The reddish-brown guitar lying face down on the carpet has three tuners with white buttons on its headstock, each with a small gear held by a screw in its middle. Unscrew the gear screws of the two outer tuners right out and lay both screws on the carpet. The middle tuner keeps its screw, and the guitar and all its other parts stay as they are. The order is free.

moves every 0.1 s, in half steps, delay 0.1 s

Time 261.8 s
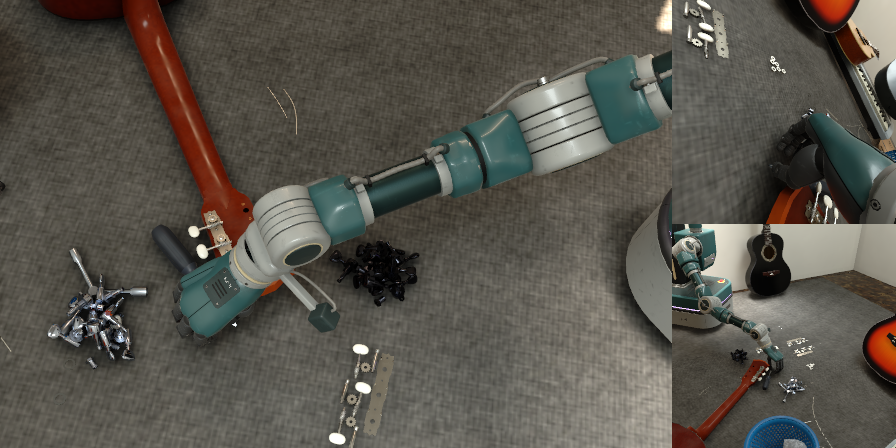C562 R481747341497599515416506445018t515530625i521563625m504563626r487563622l472566609e576682379

hold
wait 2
R503500501495500507500i500501500
R504500503490500515500
R505500502
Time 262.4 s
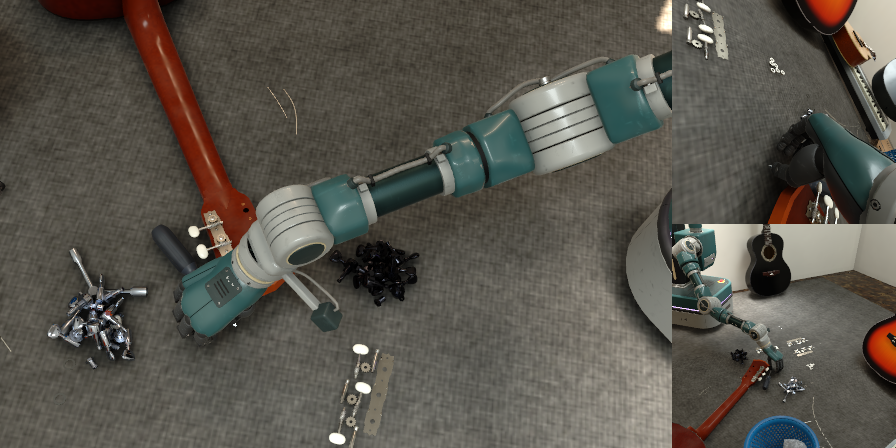C562 R481747341493599512416500445018t515531625i521563625m504563626r487563622l472566609e579685381

R505500497496500505500
R508500489t501499500
R512500485
R515500481
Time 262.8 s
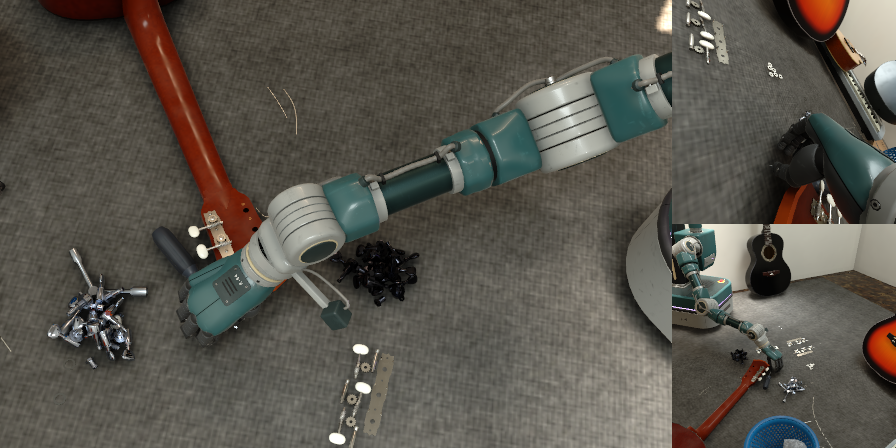C562 R483747340491599510416498445017t514531625i521563625m504563626r487563622l472566609e581687382

R517500477t502499500
R521500471
R523500470
R520500474
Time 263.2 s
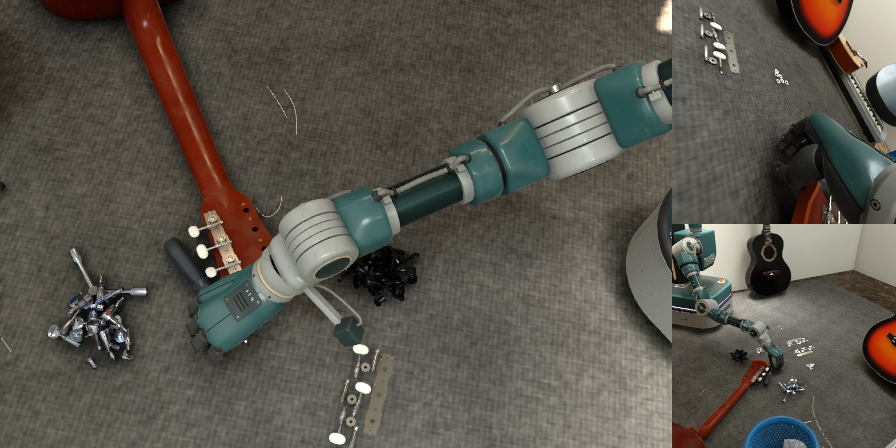C562 R487747334491599510416498445018t515531624i521563625m504563626r487563622l472566609e583689381

R516500478t502499500
R513500482
R510500488t502498500
R506500494
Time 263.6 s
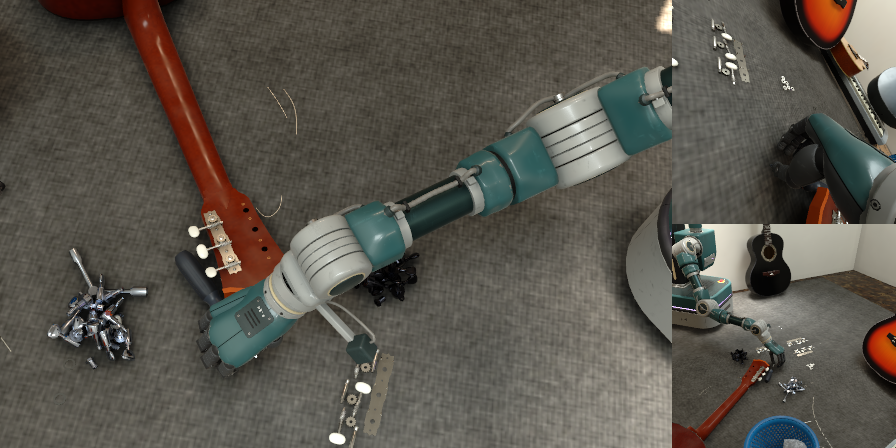C562 R489747331491599510416498445018t515531624i521563625m504563626r487563622l472566609e585690379

Rt501498500
R500500500
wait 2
R500500500
R501500497t501500501
R502500495
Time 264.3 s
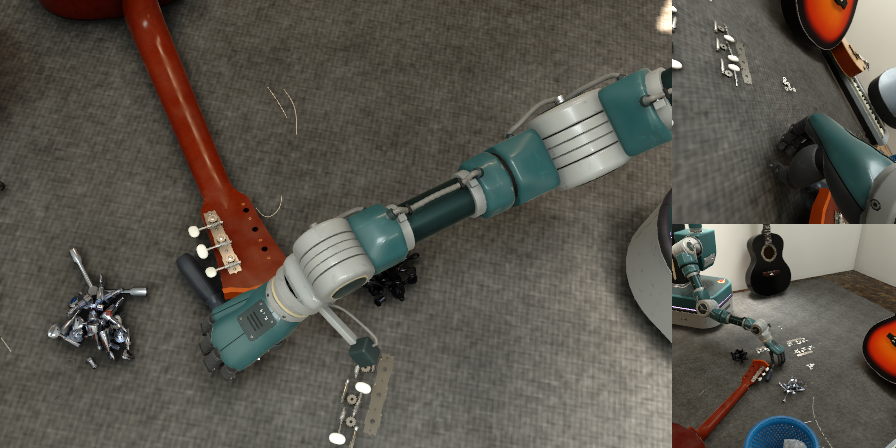C562 R490747330491599510416498445019t515530624i521563625m504563626r487563622l472566609e585690379

R505500493t501500501
R510500485
R514502479
R517502473
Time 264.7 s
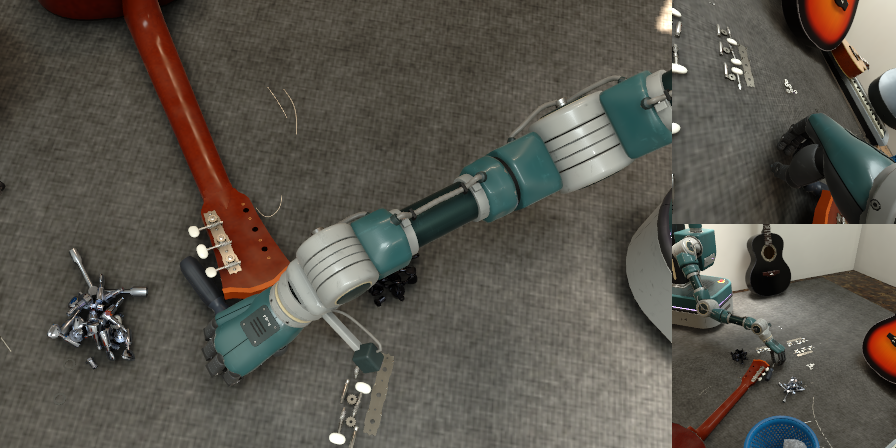C562 R491747328491599510416498445018t514531624i521563625m504563626r487563622l472566609e586691378

R522502468
R524502465
R524502465
R526502464
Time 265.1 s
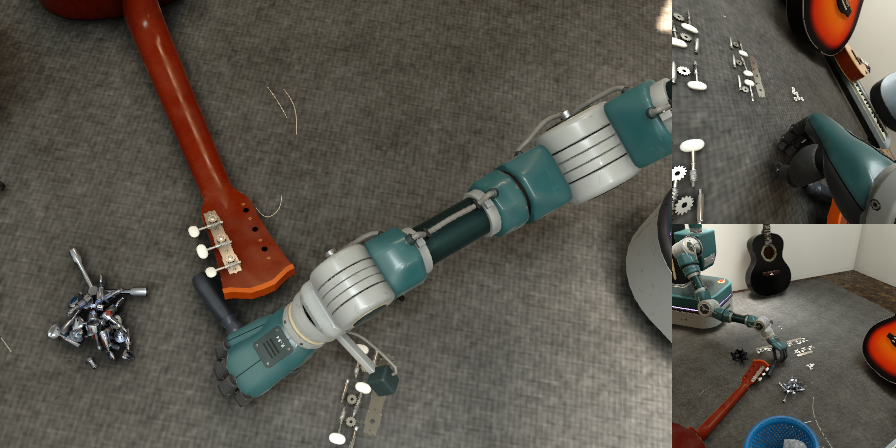C562 R496747321491599510416498445018t514531624i521563625m504563626r487563622l472566609e588693375

R524502465t502499500
R524502465
R522502468
R518502475t503498501
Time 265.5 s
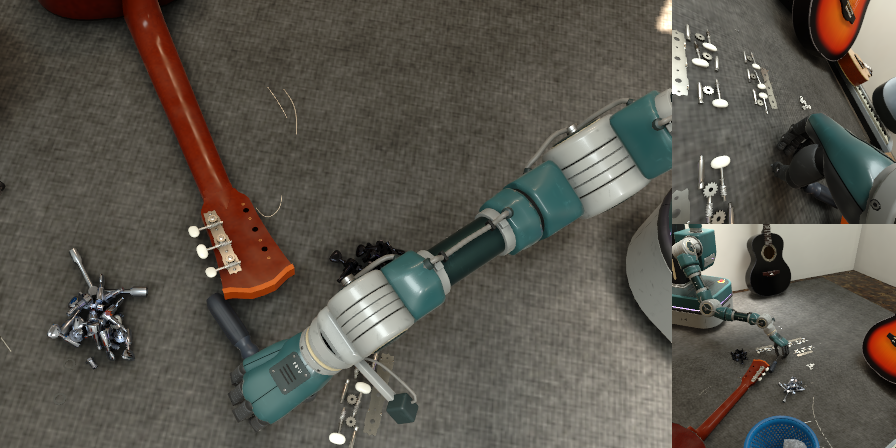C562 R500747314491599510416498445018t514531624i521563625m504563626r487563622l472566609e591694372

R514502479
R510502485
R507502492
R504502495
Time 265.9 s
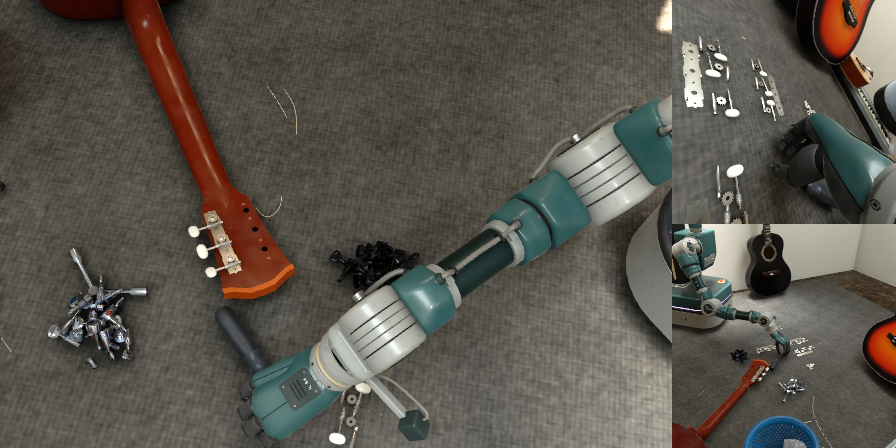C562 R502747311491599510416498445018t515530625i521564625m504563626r487563622l472566609e592695370

hold
Rt502499500
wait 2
R501500502
R501496502
R500490500
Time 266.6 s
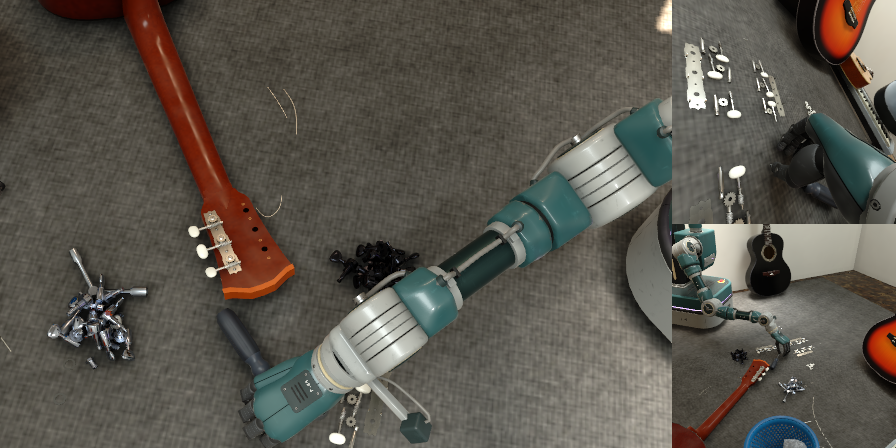C562 R503747310491599510416498445018t516530624i521563625m504563626r487563622l472566609e592695370

R500484500
R500482500t500499500
R498484501t499500500
R497482504t498501500
